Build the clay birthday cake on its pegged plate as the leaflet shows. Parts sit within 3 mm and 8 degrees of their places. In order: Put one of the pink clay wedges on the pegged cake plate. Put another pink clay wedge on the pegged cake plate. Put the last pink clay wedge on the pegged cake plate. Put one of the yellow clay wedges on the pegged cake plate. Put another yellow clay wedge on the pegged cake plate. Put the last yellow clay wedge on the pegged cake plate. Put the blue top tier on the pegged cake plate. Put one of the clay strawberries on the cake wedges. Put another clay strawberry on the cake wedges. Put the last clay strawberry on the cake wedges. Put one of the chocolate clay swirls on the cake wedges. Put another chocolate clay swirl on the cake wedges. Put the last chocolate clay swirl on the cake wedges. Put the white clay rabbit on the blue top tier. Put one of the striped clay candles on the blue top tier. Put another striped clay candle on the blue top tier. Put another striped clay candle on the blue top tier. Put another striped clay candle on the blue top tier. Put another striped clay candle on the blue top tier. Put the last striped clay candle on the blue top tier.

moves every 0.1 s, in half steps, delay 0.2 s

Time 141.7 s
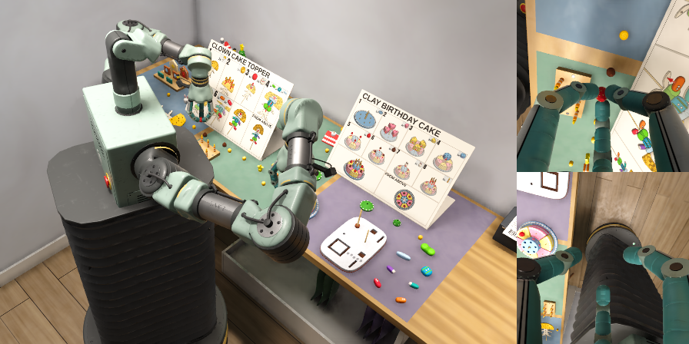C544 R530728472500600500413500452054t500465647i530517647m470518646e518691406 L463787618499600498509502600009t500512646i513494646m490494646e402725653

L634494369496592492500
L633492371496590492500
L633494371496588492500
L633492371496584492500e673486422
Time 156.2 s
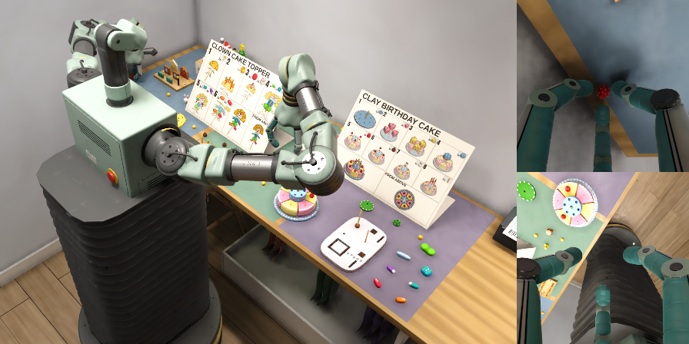C544 R530728518500600500434501425054t500465647i530517647m470518646e541691451 L375806718484597515575522438025t500521647i518490647m482489646e357724648

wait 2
Lt500499500i498501499m500501500
Lt500494498i491505496m507505497
Lt500487494i483510490m516510491
Lt500481490i476514485m523513485
Lm518510488
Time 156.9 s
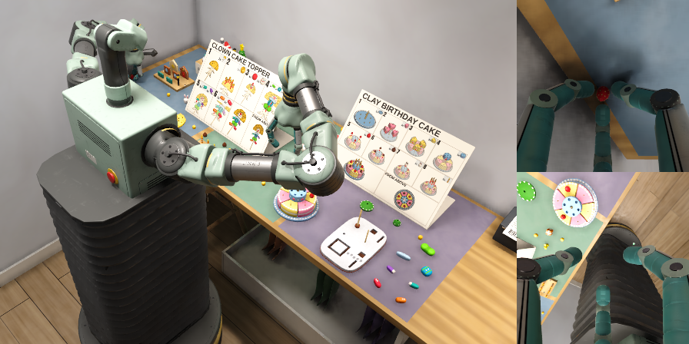C544 R530728518500600500434501425054t500465647i530517647m470518646e541691451 L375806718484597516575522438016t500517645i513493645m486492645e357724648

Lt500490496i488507493m513507493
hold
Lt500492496i488506493m512506493
Lt500493496i490505494m509505494
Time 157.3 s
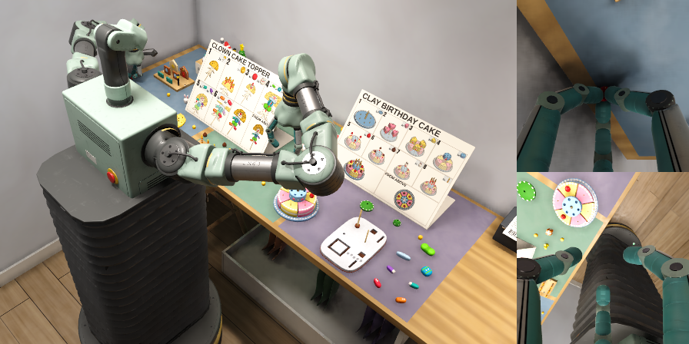C544 R530728518500600500434501425054t500465647i530517647m470518646e541691451 L375806718484597516575522438004t500511643i508496642m491495642e357724648

Lt500495498i493504496m507504496
Lt500497498i495502497m505503497
Lt500499499i498501499m502501499
Lt500502501i502499501m498499501
L499500497i501499501
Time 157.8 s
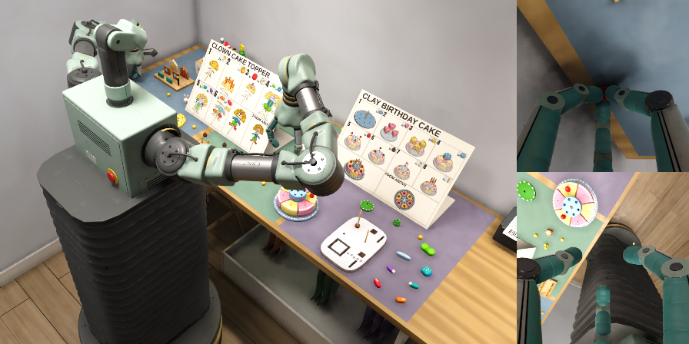C544 R530728518500600500434501425054t500465647i530517647m470518646e541691451 L375806718484597516575522438007t500513644i509495643m490494643e357724648

L499504497t500499500i499500500m500500501
L499506497m501501500
L499506497
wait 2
L499500497
L501498498i499500500m501500500
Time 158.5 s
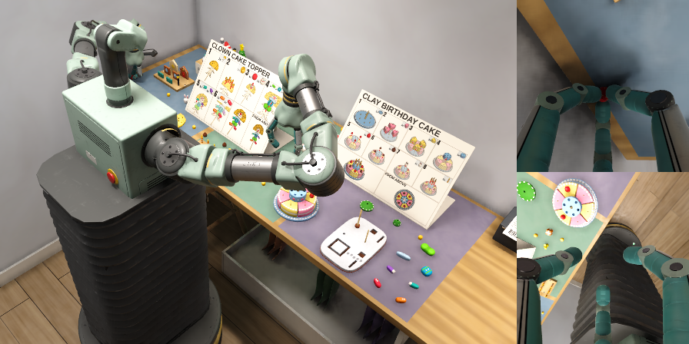C544 R530728518500600500434501425054t500465647i530517647m470518646e541691451 L375806718484597516575523438007t500513644i509494643m490494644e357724648

L499496497497504497500t500501500i501500500m499500500
L498498499494508494500i501499500m499499500
L496498499490510492500t500501500m499500500
L496500499488512492500t500501500
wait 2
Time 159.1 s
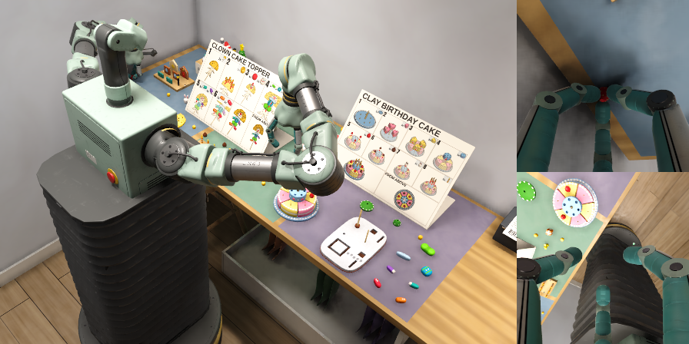C544 R530728518500600500434501425054t500465647i530517647m470518646e541691451 L375806718487598512573518434010t500514644i510494643m489493644e358725648

hold
hold
hold
Li501501500
hold
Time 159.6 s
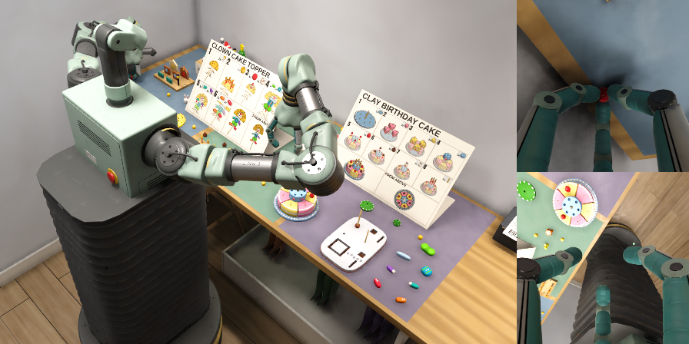C544 R530728518500600500434501425054t500465647i530517647m470518646e541691451 L375806718489599510571515432010t500514644i510493643m488493644e359725649

hold
L499494497t500502500i502499500m498499500
L501492498m498498500
L499490497m498498500
Lt500502501i502498501m498499501
L499494497t500503501i504498502m497499502
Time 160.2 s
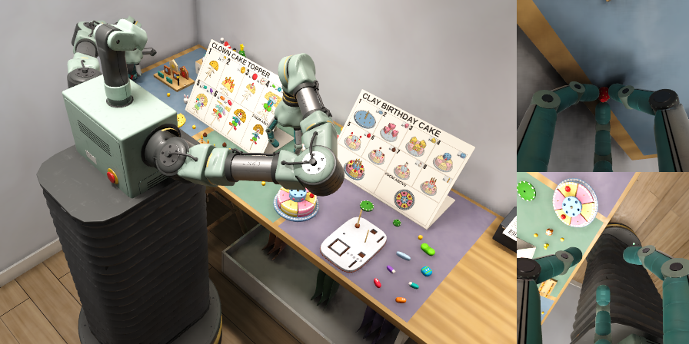C544 R530728518500600500434501425054t500465647i530517647m470518646e541691451 L375806718489599510571515432015t500516644i512493643m487492644e359725649

L499498497t500504502i504497503m497498502
L501500498i504498502m497498501
L501502498m498499501
hold
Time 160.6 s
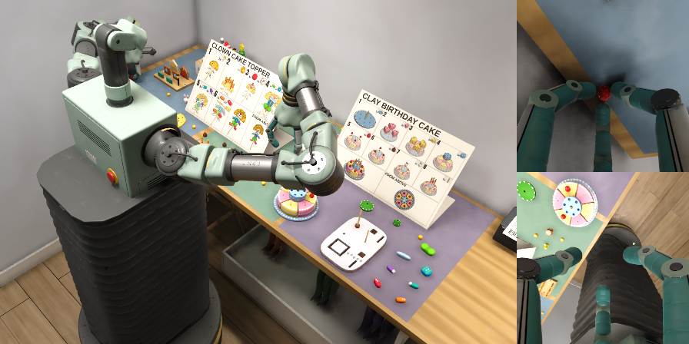C544 R530728518500600500434501425054t500465647i530517647m470518646e541691451 L375806718489599510571515432023t500520646i516490646m484490646e359725649

hold
hold
Lt500496500i497502500m503502500
Lm504502500
Lt500495500i496502500m504502500
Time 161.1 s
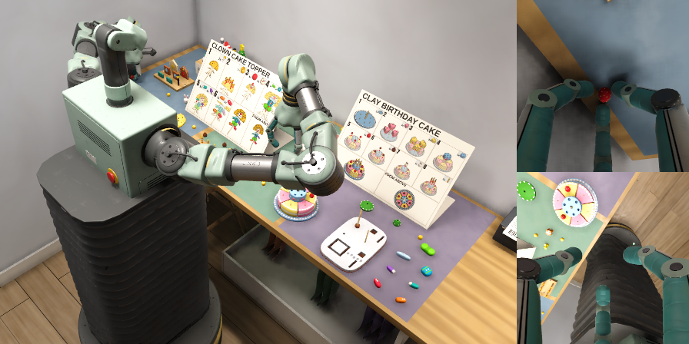C544 R530728518500600500434501425054t500465647i530517647m470518646e541691451 L375806718489599510571515432023t500519646i517490646m483490646e359725649

Lt500495500i496502500m504502500
Lt500495500i496502500m504502500
Lt500495500i496502500m504502500
Lt500499500i499500500m501501500
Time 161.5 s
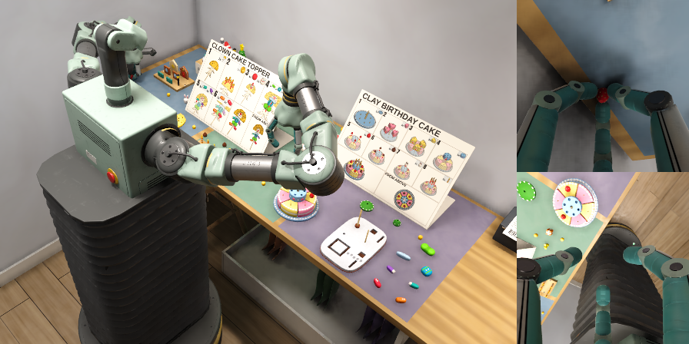C544 R530728518500600500434501425054t500465647i530517647m470518646e541691451 L375807718489599510571515432012t500513647i513493647m487493647e359725649

Lt500497498i495503497m505503497
Lt500494497i492505495m509505495
hold
Lt500494497
Lt500495497
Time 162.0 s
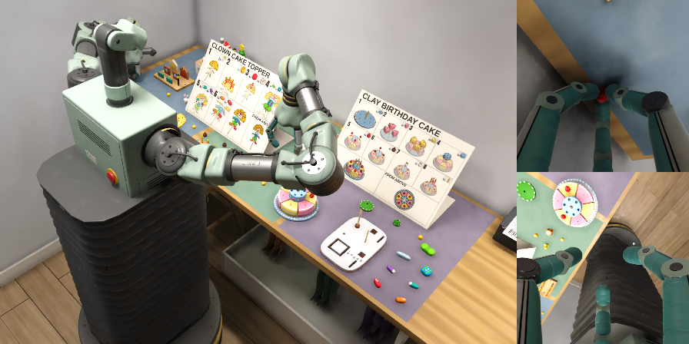C544 R530728518500600500434501425054t500465647i530517647m470518646e541691451 L375806718489599510571515432009t500512646i512493646m489493646e359725649

hold
L499494496
L499480496
L501462496
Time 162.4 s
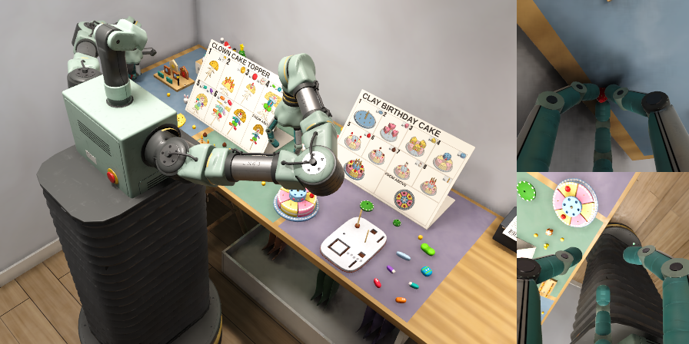C544 R530728518500600500434501425054t500465647i530517647m470518646e541691451 L375807718489599510571515432009t500512646i512494646m489493646e359725649

L505436491500502500500
L516418478498506499500
L538414447498512499500
Re501500503 L564424416498518499500e447446482
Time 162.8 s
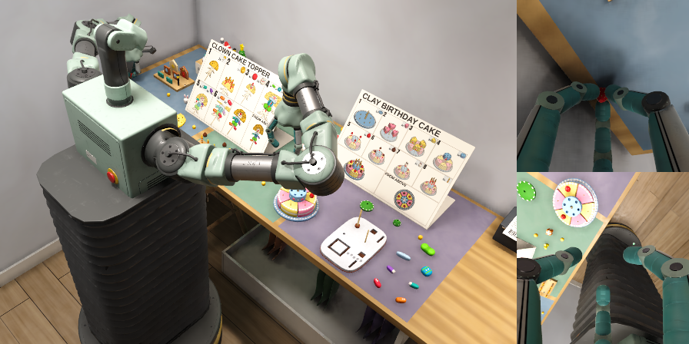C544 R530728518500600500434500425054t500465647i530517647m470518646e541691451 L376801718489599510571515431009t500512646i512494646m489493646e356721648

L589442384498524499500
L605460366498528499500
L613476356498532499500
L616484353496534499500
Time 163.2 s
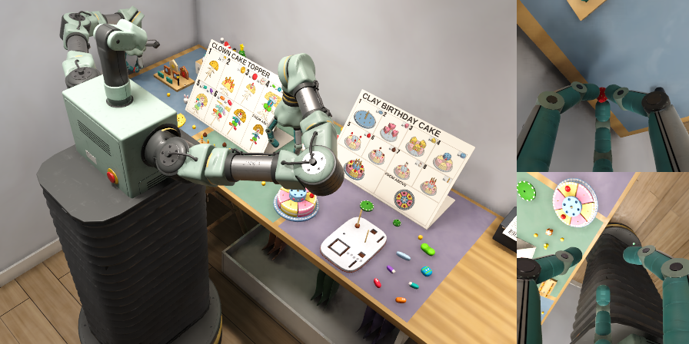C544 R530728518500600500434501425054t500465647i530517647m470518646e541691451 L385791706491599511565514425009t500512646i512494646m489493646e348714645

L616490351496536499500
L616490351496538499500
L615492350496540499500
L615492350499542497500
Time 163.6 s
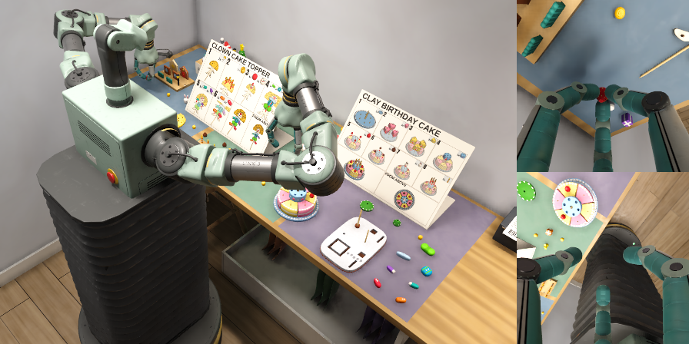C544 R530728518500600500434500425054t500465647i530517647m470518646e541691452 L402789685493599511551513415009t500512646i512494646m489493646e347713645

L615492350497542497500e575486523
L615492350499542497500
L614492352498542499500
L614492352498544499500
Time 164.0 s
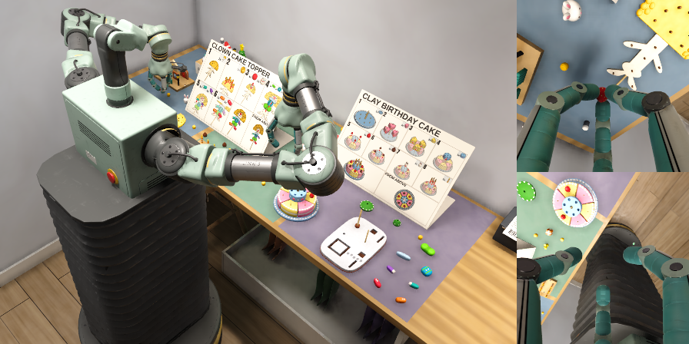C544 R530728518500600500434500425054t500465647i530517647m470518646e541691451 L420788664496599512532513406009t500512646i512494646m489494646e356711648

L614494352498544499500
L614492352499544497500
L616492353499544497500
L614492352501544498500
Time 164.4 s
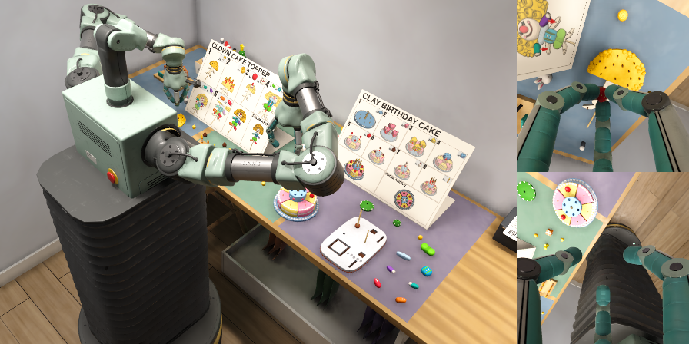C544 R530728518500600500434501425054t500465647i530517647m470518646e541691451 L437787642498599512510512401009t500512646i512494646m489494646e375709651

L614494352501542498500
L614494352501542498500
L614494352501540498500
L614492352501538498500
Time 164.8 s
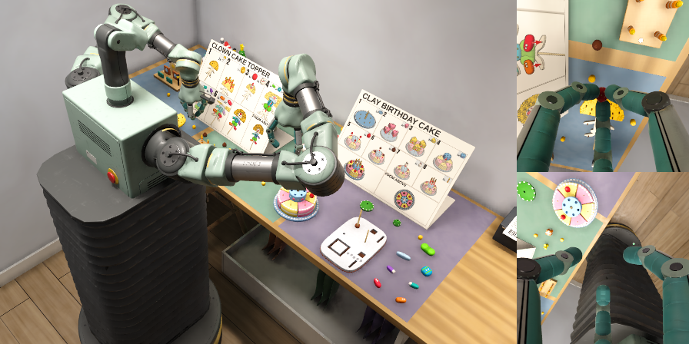C544 R530728518500600500434500425054t500465647i530517647m470518646e541691451 L455786621502599513488513402009t500512646i512494646m489494646e401709649

L614492352500538500500
L611492355503534499500
L605494362503532499500
L596494374503528499500
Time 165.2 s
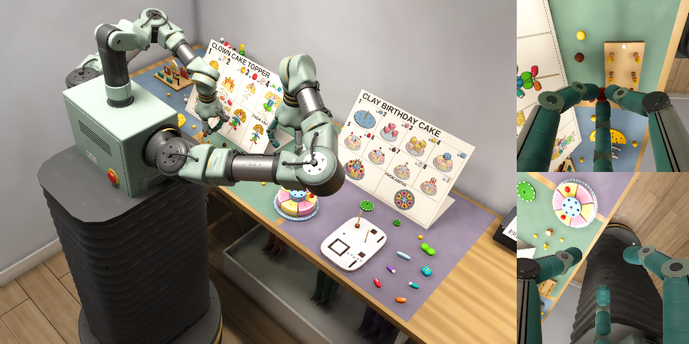C544 R530728518500600500434501425054t500465647i530517647m470518646e541691451 L473785599504599513469513406009t500512646i512494646m489494646e427708639

L585494389501522498500
L571494406501518498500
L559494423501514498500i493503497
L545494439501510498500
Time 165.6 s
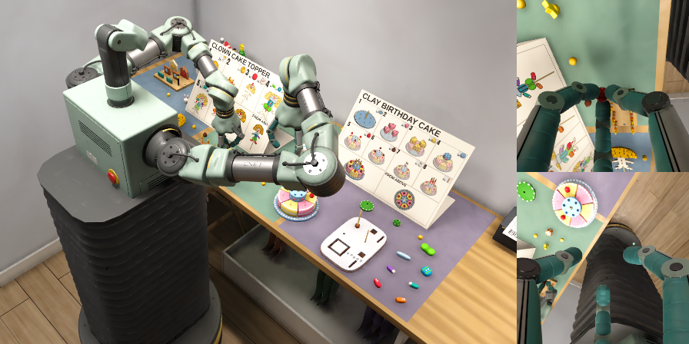C544 R530728517500600501434501425054t500465647i530517647m470518646e541691452 L488785580506599513456515411009t500512646i512494646m489494646e445708626

L530496461e533512464
L514496477498504499500e516510482
Le506510494
hold
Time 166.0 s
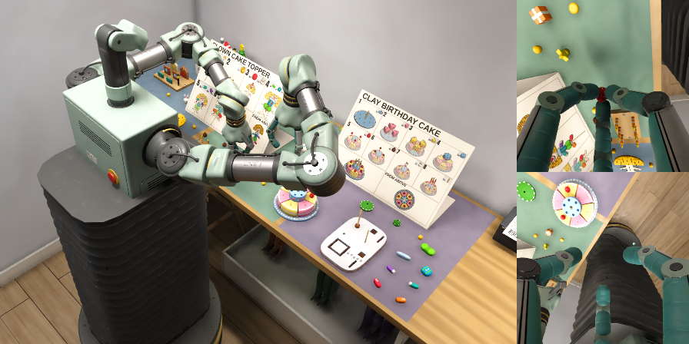C544 R530728517500600501434501425054t500465647i530517647m470518646e541690452 L495785571507599513451515414009t500511646i512493646m489494646e451708619

L498498499
hold
hold
B500494500
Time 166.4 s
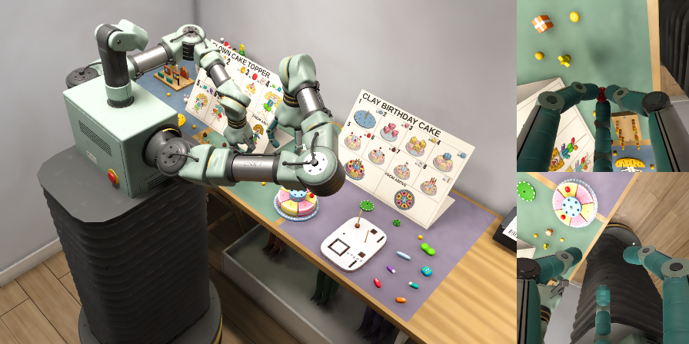C544 R530728518500600500434501425054t500465647i530517647m470518646e541691452 L496785571507599512451514414009t500511646i512493646m489494646e452709619

B500484500
B499471500
L503498492502500501500 B499461500
B499451500
L502498494 B499444500
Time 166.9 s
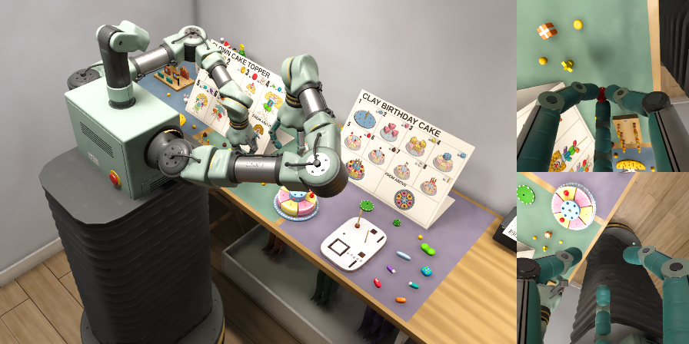C544 R534728513501600500434500425054t500465647i530517647m470518646e547691444 L500785566508599512451514414009t500511646i512493646m489494646e458709612

B498439500
B498438500
B499440500
B499444500
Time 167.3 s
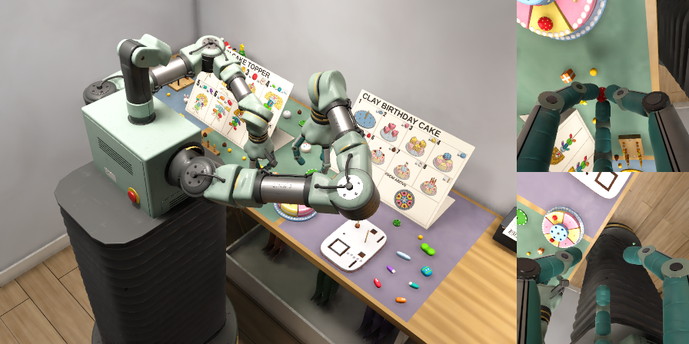C544 R552728496500600501434500425054t500465647i530517647m470518646e564691428 L517785549507599513451515414009t500511646i512493646m489494646e475709595

B499450500
B499458500
B499468500
B499480500
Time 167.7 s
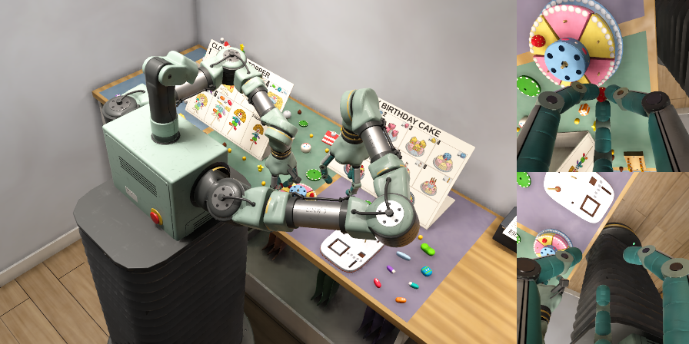C544 R567728481500600501434501425054t500465647i530517647m470518646e578690414 L532785534507599513451515414009t500511646i512493646m489494646e489709581

hold
hold
hold
hold
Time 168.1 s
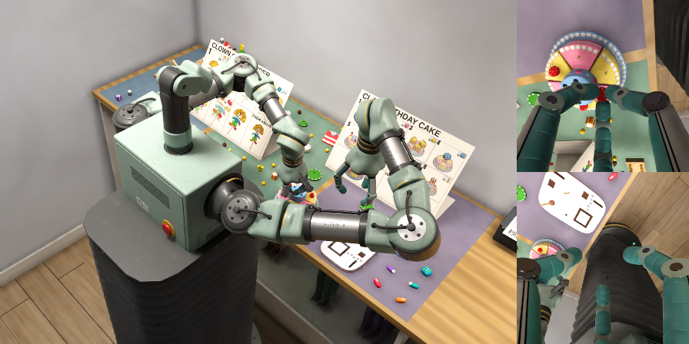C544 R572728475500600501434501425054t500465647i530517647m470518646e582690411 L537785529507599513451515414009t500511646i512493646m489494646e492709578

hold
Lt500496498i492503496m509503495
hold
hold
